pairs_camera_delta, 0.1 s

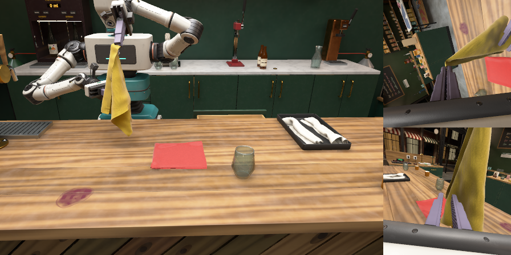R -272 -119 1130, 81 33 -49, -58 32 -75, 20. L -264 -306 1015, 4 83 -56, 10 55 83, 2. Base. Camera 1463, 1 -91 -40

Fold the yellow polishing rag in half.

R: position x=-1 y=-10 z=-6 grip=+8 | L: position x=+0 y=+0 z=+0 rotation rx=+0.0 ry=-0.1 rz=+0.0 grip=-1 | base forward=+0 left=+0 turn_left=+0.0
